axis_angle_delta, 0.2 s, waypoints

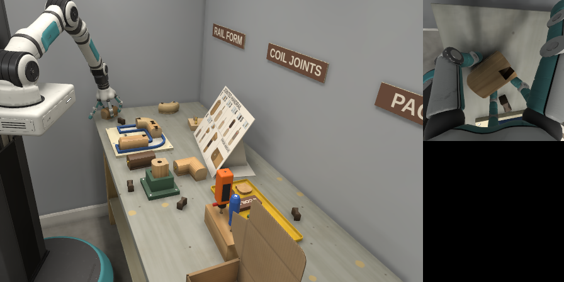R 178 654 816, 11 20 -97, 87 -50 -1, 75, tips 0 -46 146, 112 -37 130, 27 37 146, -27 37 146, -111 -36 131. Base. Camera 639 -1047 1520, 6 89 -45, 100 -3 7

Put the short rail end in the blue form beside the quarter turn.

position: 0.0 0.0 0.0; rotation: -0.41 -0.59 -0.70 0.8; gripper: 6.7; thumb: 0.0 0.2 0.0; index: 0.0 0.1 0.0; middle: -0.3 -0.4 0.0; ring: 0.2 -0.3 0.0; little: -0.2 -0.1 -0.2
base: 0.0 0.0 0.0
